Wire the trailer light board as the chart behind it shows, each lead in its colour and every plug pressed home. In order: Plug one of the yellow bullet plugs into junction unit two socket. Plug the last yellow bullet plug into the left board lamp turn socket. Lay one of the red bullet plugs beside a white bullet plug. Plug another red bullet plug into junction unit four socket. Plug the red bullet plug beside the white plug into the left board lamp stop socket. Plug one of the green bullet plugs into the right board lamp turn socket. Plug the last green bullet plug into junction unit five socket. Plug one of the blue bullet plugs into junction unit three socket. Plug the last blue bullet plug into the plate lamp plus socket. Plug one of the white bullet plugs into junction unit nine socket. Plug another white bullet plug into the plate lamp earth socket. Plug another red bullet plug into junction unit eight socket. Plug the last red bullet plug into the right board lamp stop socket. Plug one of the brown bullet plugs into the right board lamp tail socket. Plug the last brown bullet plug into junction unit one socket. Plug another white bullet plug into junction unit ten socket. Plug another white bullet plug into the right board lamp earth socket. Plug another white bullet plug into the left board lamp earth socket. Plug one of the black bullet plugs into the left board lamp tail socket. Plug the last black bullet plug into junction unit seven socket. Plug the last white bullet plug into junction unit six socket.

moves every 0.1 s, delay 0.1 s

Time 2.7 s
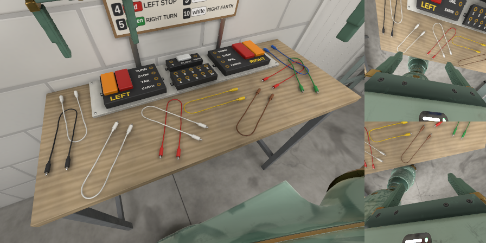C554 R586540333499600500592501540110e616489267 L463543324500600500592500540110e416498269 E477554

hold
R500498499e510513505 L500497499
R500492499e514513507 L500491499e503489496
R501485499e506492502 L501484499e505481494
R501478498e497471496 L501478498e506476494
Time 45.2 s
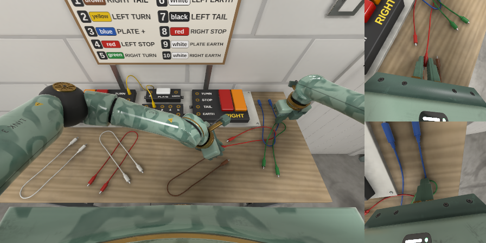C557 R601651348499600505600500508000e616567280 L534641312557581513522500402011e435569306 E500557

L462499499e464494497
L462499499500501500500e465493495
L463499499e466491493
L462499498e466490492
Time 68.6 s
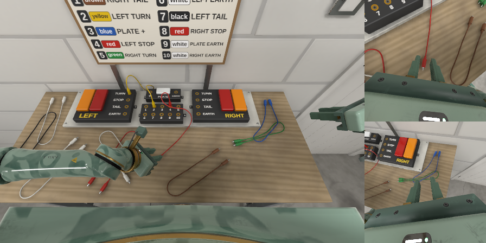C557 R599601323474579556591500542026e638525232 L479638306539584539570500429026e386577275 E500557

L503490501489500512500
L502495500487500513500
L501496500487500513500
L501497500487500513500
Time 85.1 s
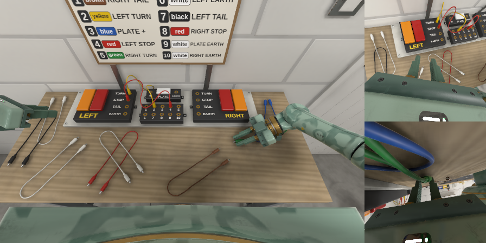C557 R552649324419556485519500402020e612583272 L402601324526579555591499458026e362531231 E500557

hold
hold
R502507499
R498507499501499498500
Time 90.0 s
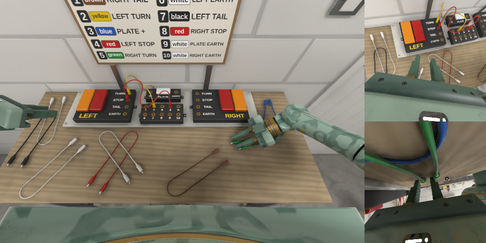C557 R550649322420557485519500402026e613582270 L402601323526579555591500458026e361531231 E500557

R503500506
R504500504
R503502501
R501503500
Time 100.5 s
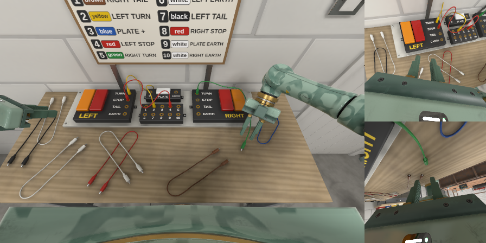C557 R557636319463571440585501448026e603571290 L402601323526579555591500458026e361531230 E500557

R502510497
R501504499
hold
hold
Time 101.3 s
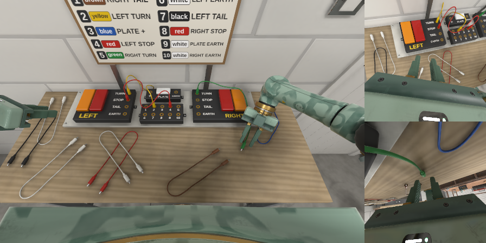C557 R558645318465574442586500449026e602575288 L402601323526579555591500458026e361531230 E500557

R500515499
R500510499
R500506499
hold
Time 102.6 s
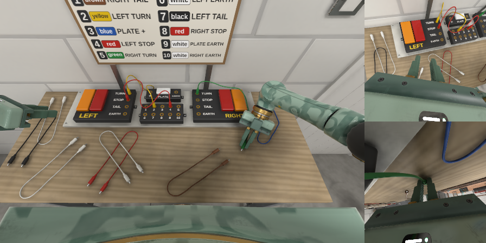C557 R558650318465575443586501449011e600577288 L402601323526579555591500458026e361531230 E500557

R502472499502499499500
R501459501507496500500
R499452502511492501500
R495451505513490500500
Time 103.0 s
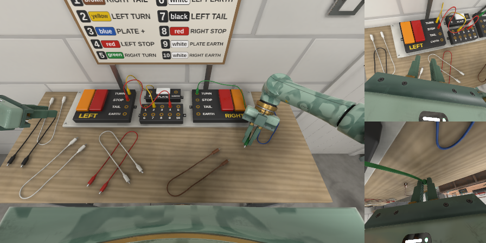C557 R559636318469579448588504453011e610569286 L402601323526579555591500458026e361531230 E500557

R490457509514490500500
R484465513515490500500
R478473516515490500500
R473481518515490500500
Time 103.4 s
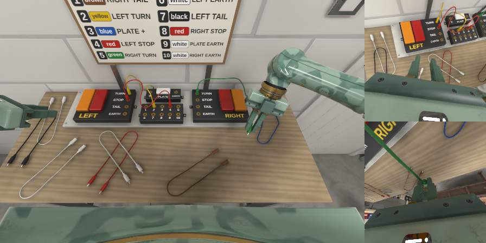C557 R553619322476590463594512469011e612562288 L402601323526579555591500458026e361531230 E500557

R471488519515490500500
R470493520516489500500
R471497520516490500500
R471498519516490500500e482510509
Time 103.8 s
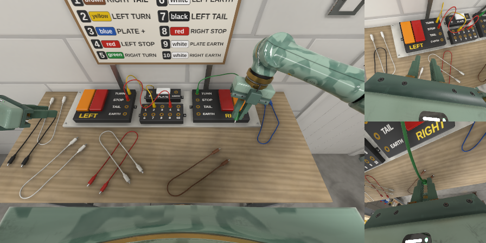C557 R542615330480596478597517485011e606562292 L402601323526579555591500458026e361531230 E500557

R471498519516490500500
R471498519516490500500
R470498520516490500500
R469497520516489500500
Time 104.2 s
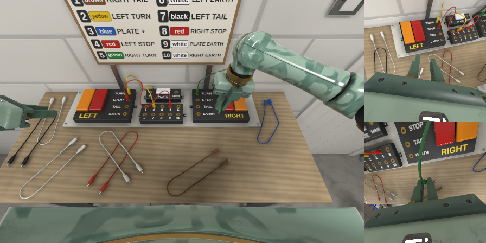C557 R529614338482598499598518504011e598566297 L402601323526579555591500458026e361531230 E500557

R469497520516489500500
R469497520516490500500
R467498521517490500500
R465500521517490500500
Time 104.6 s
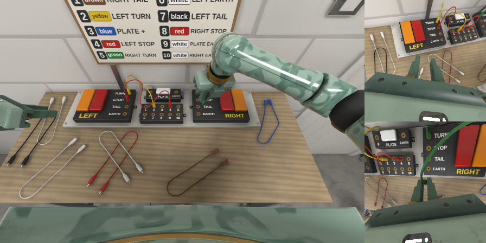C557 R513612348480596522596514526011e585570301 L402601323526579555591500458026e361531230 E500557

R464505522516490500500
R466516521516489500500
R470528519516489500500
R480537512513492500500
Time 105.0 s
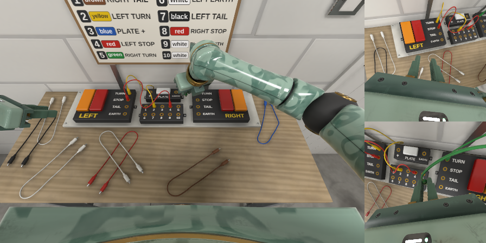C557 R500615357476589539591506541011e577573302 L402601323526579555591500458026e361531230 E500557

R491540505509494500500
R498533501505497501500
R501522499
R501512499500500500500
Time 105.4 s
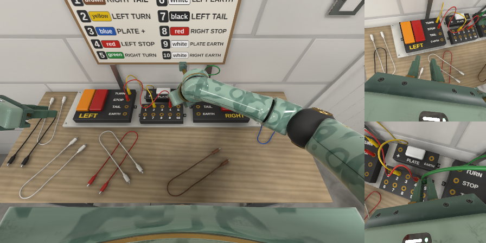C557 R494631360472582549587500550011e572582297 L402601323526579555591500458026e361531230 E500557

R501506499
R501502500
hold
hold
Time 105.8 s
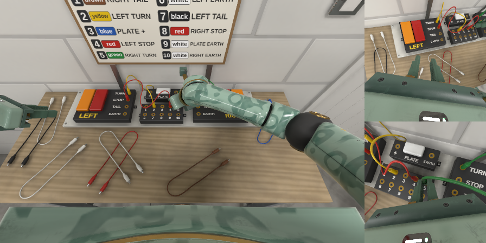C557 R494634360472583549587500550011e572583297 L402601323526579555591500458026e361531230 E500557

hold
hold
hold
hold
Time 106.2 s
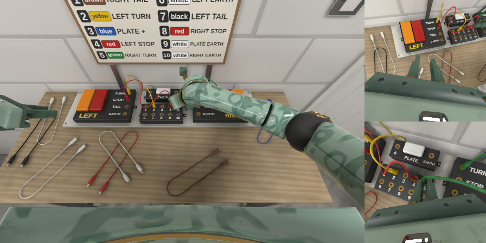C557 R494634360472583549587500550011e572583297 L402601323526579555591500458026e361531230 E500557

hold
R500502500
R500505500
R500507500
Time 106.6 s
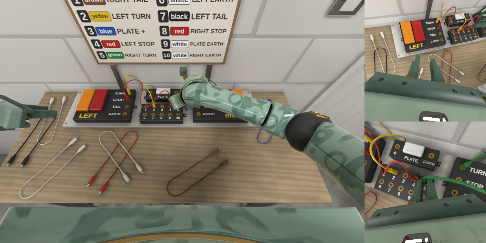C557 R494635360472583549587500550011e571583297 L402601323526579555591500458026e361531230 E500557

R501507500
R501510499
R501513499
R501514499
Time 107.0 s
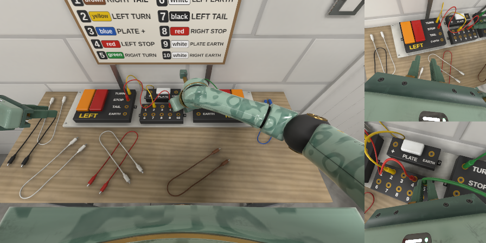C557 R494638361472582549587500550011e571584296 L402601323526579555591500458026e361531231 E500557

R501515499
R501513499
hold
hold
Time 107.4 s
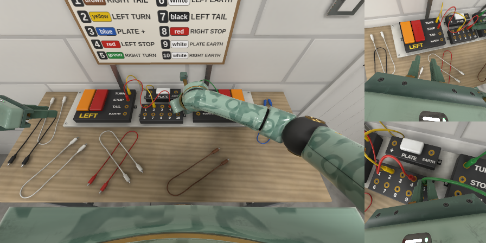C557 R494639361471581550587500549011e570585296 L402601324526579555591500458026e361531231 E500557

hold
hold
hold
R501506499
R501500499
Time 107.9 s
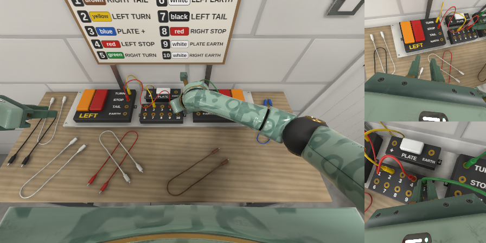C557 R494639361471581550587500549011e571585296 L402601324526579555591500458026e361531231 E500557

R501498499
hold
hold
hold
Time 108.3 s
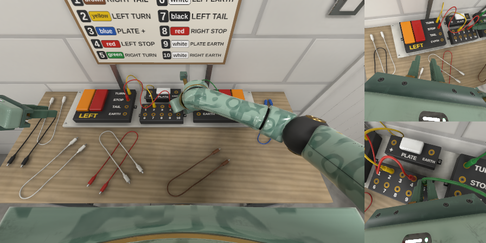C557 R494639361472582549587500550011e570585295 L402601323526579555591499458026e361531230 E500557

R501498499500500499515
hold
R500498499500500500500
hold
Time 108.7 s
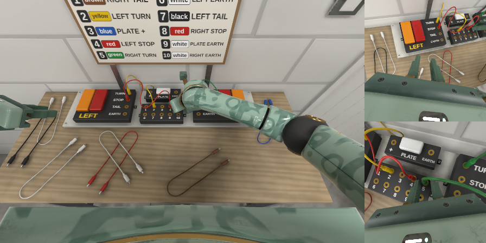C557 R494639361472583549587500550026e570585296 L402601323526579555591500458026e361531230 E500557

R500500500
hold
hold
R503487494
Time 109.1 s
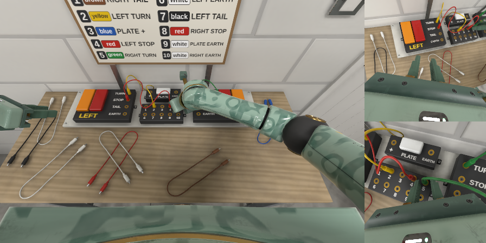C557 R494639361472583549587500550026e570585296 L402601323526579555591500458026e361531230 E500557

R507474488
R513466485500498498500
R517463483500495495500e524484505
R523467486501492491500
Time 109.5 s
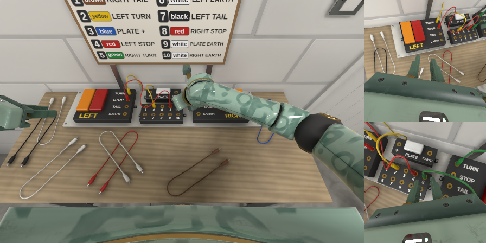C557 R499625354473583548585497553026e579581296 L402601323526579555591499458026e361531230 E500557

R527476491501489488500
R529484495501488487500
R530490498501488486500
R529495500501488486500
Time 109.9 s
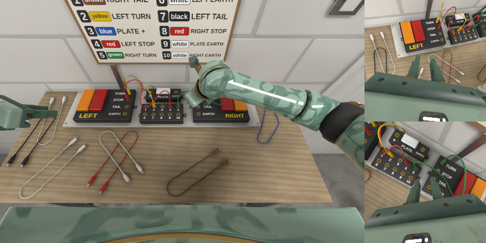C557 R510617352480586547574482565026e587575298 L402601323526579555591499458026e361531230 E500557

R528498502501488486500
R527501503501488486500
R526502504501488487500
R525503504501488487500
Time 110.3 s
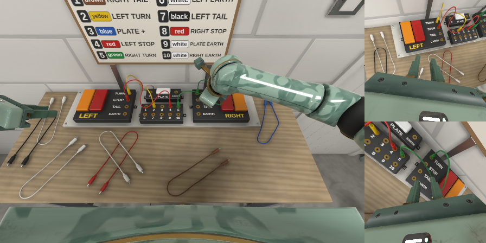C557 R523617353490588546552465578026e594569297 L402601323526579555591499458026e361531230 E500557

R524503504501488487500
R523503504501488486500
R523503504501488487500
R523503504501488487500
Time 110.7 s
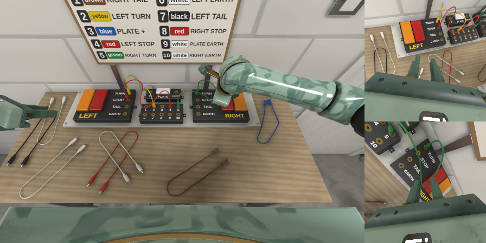C557 R532619355498589546532456584026e597567296 L402601323526579555591500458026e361531230 E500557

R522503504501488487500
R522503504501488486500
R521502504502488487500
R521502505502488487500
